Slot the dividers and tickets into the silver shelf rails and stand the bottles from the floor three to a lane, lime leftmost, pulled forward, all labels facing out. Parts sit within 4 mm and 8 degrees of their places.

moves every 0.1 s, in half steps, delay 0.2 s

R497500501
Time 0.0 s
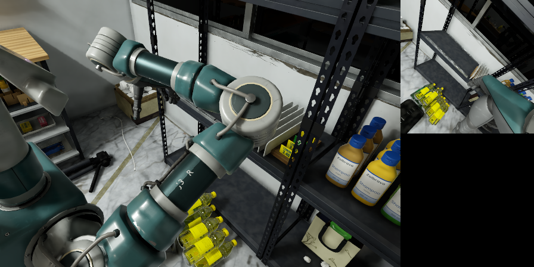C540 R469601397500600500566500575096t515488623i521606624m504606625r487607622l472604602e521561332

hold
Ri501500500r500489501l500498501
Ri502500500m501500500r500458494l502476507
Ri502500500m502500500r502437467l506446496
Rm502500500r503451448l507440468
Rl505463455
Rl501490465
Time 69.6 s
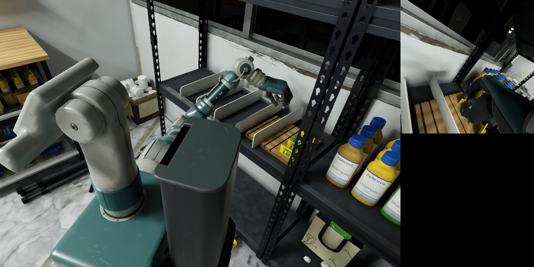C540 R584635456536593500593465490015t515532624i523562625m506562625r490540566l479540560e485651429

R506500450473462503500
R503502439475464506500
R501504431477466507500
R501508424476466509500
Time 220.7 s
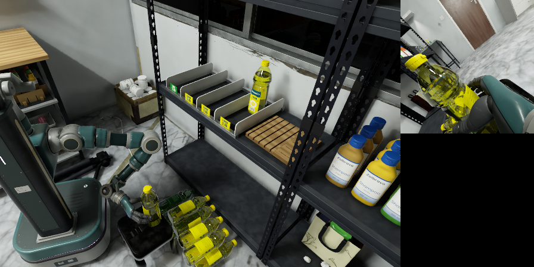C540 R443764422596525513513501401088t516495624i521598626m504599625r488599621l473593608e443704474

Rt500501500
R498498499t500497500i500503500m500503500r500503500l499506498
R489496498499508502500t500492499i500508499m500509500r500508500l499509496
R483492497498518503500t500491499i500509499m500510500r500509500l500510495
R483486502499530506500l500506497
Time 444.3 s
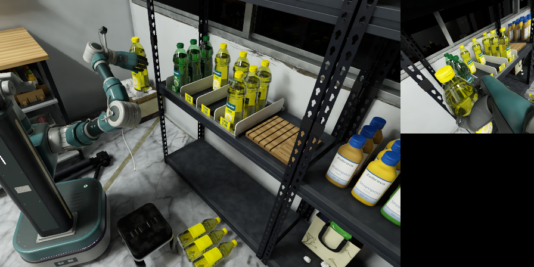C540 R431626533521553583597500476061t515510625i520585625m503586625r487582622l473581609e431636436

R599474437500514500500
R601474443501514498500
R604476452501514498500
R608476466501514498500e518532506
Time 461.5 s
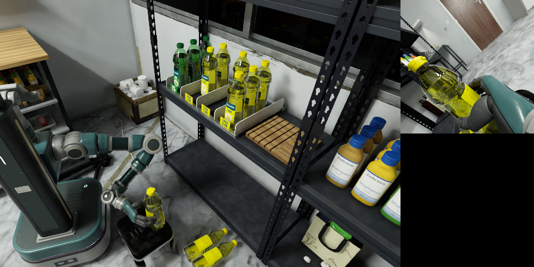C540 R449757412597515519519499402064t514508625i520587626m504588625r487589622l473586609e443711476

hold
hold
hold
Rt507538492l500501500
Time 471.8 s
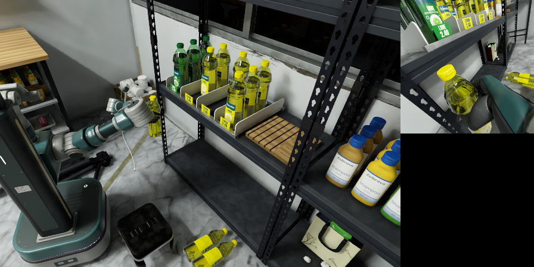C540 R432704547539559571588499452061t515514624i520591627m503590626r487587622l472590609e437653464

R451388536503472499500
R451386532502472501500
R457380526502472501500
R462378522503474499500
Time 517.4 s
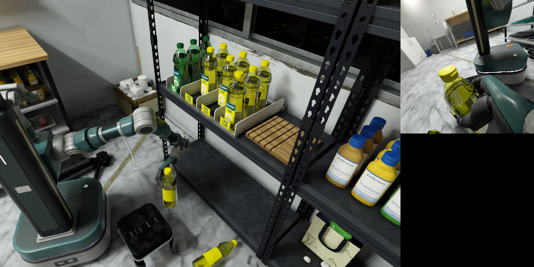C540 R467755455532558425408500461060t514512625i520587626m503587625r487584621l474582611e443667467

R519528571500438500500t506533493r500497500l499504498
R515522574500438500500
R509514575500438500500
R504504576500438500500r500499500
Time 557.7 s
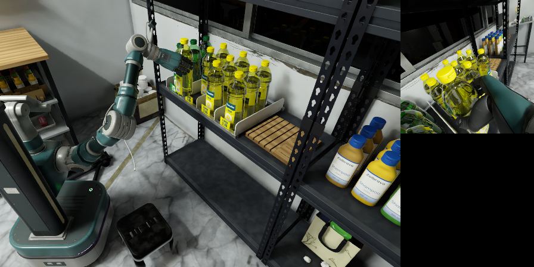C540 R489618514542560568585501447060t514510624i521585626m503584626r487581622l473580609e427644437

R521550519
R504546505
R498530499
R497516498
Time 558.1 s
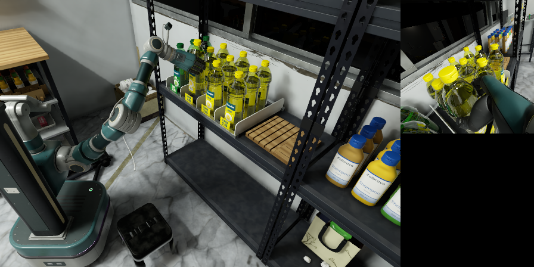C540 R499626522543559568584501446060t514509624i521585626m503584626r487581622l473580609e431648440

R497508498
hold
hold
hold
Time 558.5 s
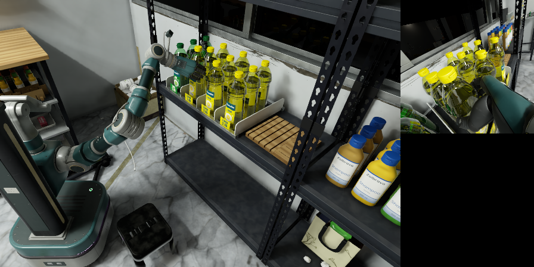C540 R499631523543559569584501446060t514509624i521585626m503584626r487581622l473580609e432649438

hold
Rt506535493i499480497m502489498
R496492495
R494492494501500498500
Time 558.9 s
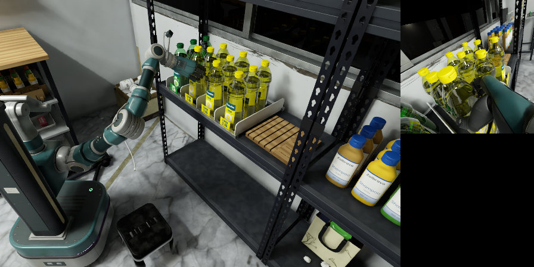C540 R499631523543559569584501446060t514509624i521585626m503584626r487581622l473580609e432649438

hold
R498492496
hold
R497494498
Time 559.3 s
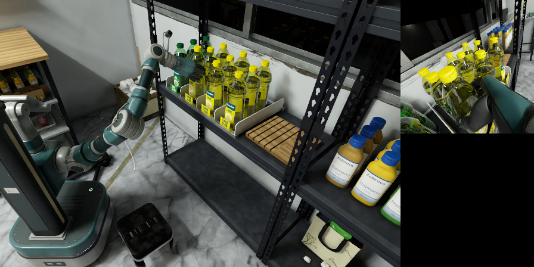C540 R499630522544558569584500446060t515509625i520584625m504584626r487580622l473580609e432649438

R497500498499498497500
R496508500498494496500
R498514499e517524494
R498516499500496500500e517524494
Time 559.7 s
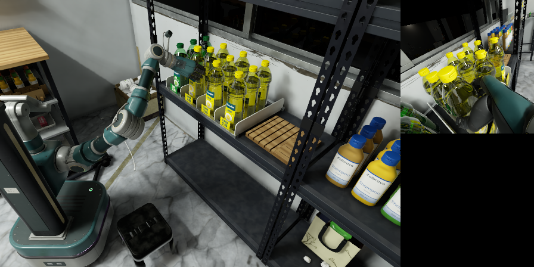C540 R499631522543558569585499447060t515509625i520584625m504584626r487580622l473580609e433650437

R497514498500498500500
R495508497
R498504496
R499504497t503527496i500485498m501492498r500497500
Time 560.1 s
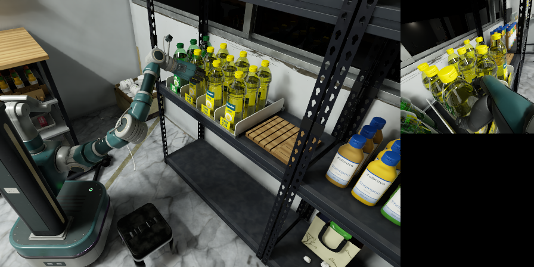C540 R499635523542559569586498449060t515509625i520584625m504584626r487580622l473580609e435653436

Rt501509500i500495500m500497500r500499500
Rt500499500i500501500m500501500r500501500l500501500
Rt500499500i500501500m500501500r500502500l500502500
Rt500499500i500502500m500502500r500502500l500503500
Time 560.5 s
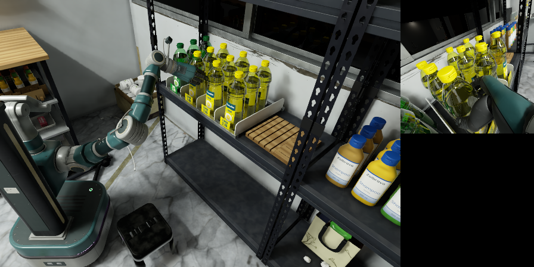C540 R499637523542559569586498449062t515508625i520585625m503585626r487580622l473580609e436654435

Ri500502500m500502500r500503500l500503500
Rt501495499i500505500m500505500r500507500l500506500
Rt501490499i500511500m500510500r500512500l500509498
Rt500491500i501509500r501511500l500508498
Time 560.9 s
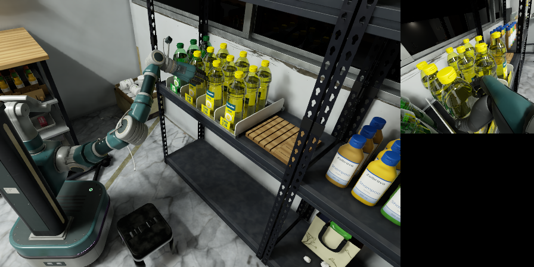C540 R499636523542558569586498449069t515504624i520589625m503588626r487585622l473586610e436654435

Rt500496501i501503500m501504500l500506498
R498500499t500501501i501498500l500504499
Rt500502500l499503499
hold
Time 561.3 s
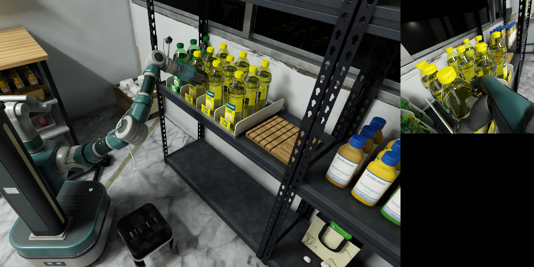C540 R499636523542559569586498449085t515496625i521597626m504596626r488596622l473594607e436654435

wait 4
R500500500
hold
hold
hold
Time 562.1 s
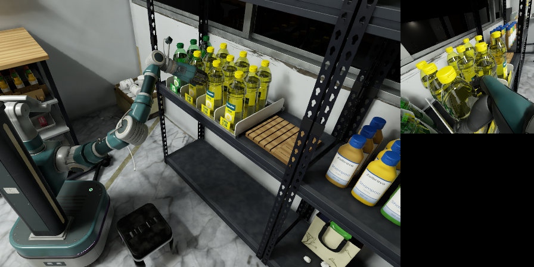C540 R499637523542559569586498449083t515498624i521595626m504596626r488596622l472597606e436654435

R488482484t500496500i500505500m500504500r500505500l500503498
R477464468
R460444449501498498500
R450440436500494500500m500501499
R435442425500494500500
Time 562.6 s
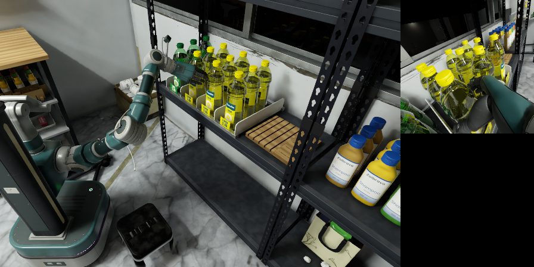C540 R497633520542559569586498449090t515495624i521600626m504599626r488600622l472597606e435653433

R426454424500494500500
R425464431500494500500
R430472438
R439478450e486502469
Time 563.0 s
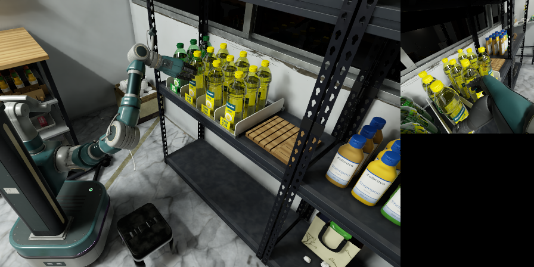C540 R481621503539558571588498453091t515494624i521600626m504600625r488601622l473597606e429651419

R450482459
R463488469
R471490478
R484496491
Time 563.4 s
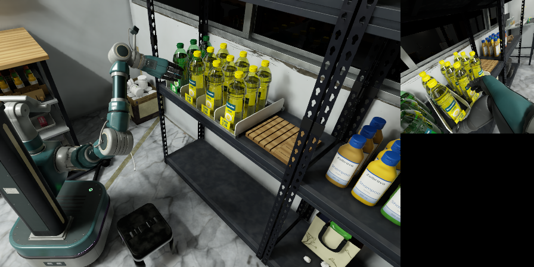C540 R470617493539558572589498454091t515494624i521600626m504600625r488601622l473597606e426651414

hold
hold
hold
hold
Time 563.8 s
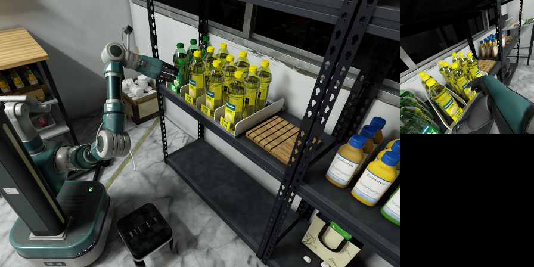C540 R466616490538558572589498454091t515494624i521600626m504600625r488601622l473597606e425651412

hold
hold
R499500502
hold
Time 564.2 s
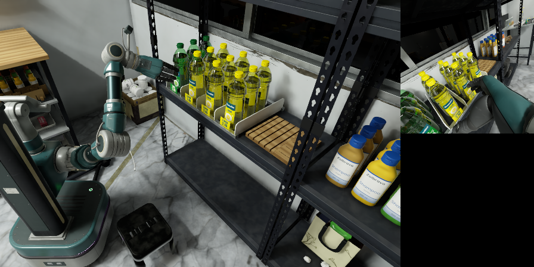C540 R466616491538558572589498454091t515494624i521600626m504600625r488601622l473597606e425651412

hold
hold
hold
hold
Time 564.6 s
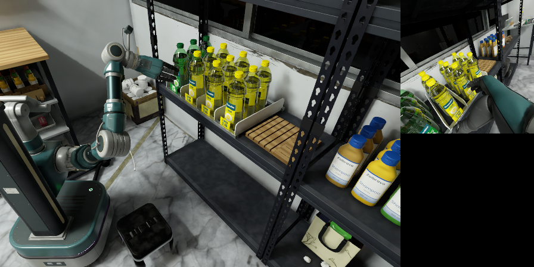C540 R466616491538558572589498454091t515494624i521600626m504600625r488601622l473597606e425651413

done
